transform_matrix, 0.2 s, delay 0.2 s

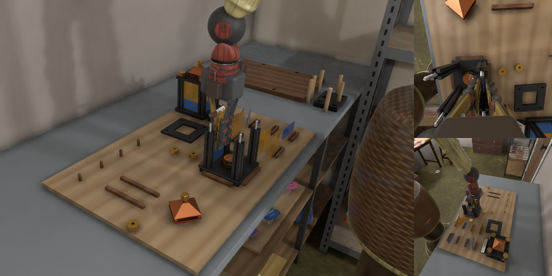R 475 248 86, 0 0 -100, 99 16 0, 13. Camera -21 871 546, 56 -66 -50, -74 -67 5
matrix: -0.156 0.988 0.002 0.475 0.988 0.156 0.001 0.248 0.000 0.002 -1.000 0.086; gripper: 0.013

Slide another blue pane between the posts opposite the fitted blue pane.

matrix: -0.152 0.988 0.004 0.469 0.988 0.152 0.001 0.223 0.000 0.004 -1.000 0.171; gripper: 0.017
